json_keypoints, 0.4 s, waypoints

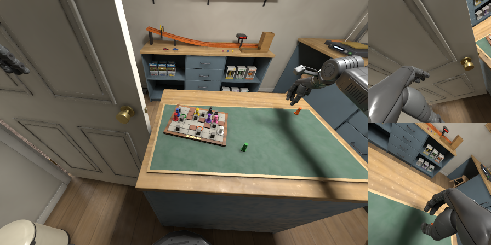R 583 -595 956, -1 1 -100, 92 -39 -1, 24, tips 15 27 125, 24 66 125, 6 66 126, -10 40 66, -22 39 60. L 427 322 1190, 0 0 -100, -100 0 0, 96, tips 15 12 123, 21 -106 124, 4 -106 125, -13 -107 122, -28 -104 102. Base. Camera 121 -12 1330, 70 -10 -70, -13 -99 1
{"right": {"points": [584.1, -595.7, 1076.3, 563.2, -586.1, 956.5, 603.6, -603.4, 956.1], "thumb": [15.3, 27.1, 124.8], "index": [24.0, 65.9, 125.3], "middle": [5.9, 66.1, 125.5], "ring": [-10.1, 40.0, 66.1], "little": [-21.6, 38.6, 59.9]}, "left": {"points": [426.5, 322.3, 1310.4, 368.8, 322.2, 1190.3, 484.8, 322.2, 1190.6], "thumb": [15.1, 12.0, 123.1], "index": [21.1, -105.6, 124.2], "middle": [4.0, -106.2, 125.3], "ring": [-12.6, -106.9, 121.5], "little": [-28.2, -104.4, 102.2]}, "base": [0.0, 0.0, 0.000]}

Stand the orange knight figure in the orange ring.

{"right": {"points": [578.4, -669.7, 1054.0, 560.2, -657.2, 934.0, 596.2, -682.3, 934.0], "thumb": [15.4, 27.0, 124.8], "middle": [5.9, 66.2, 125.5], "ring": [-10.2, 40.0, 65.5], "little": [-21.3, 38.6, 59.9]}, "left": {"points": [427.0, 322.1, 1310.4, 369.2, 321.9, 1190.3, 485.2, 321.9, 1190.5]}}
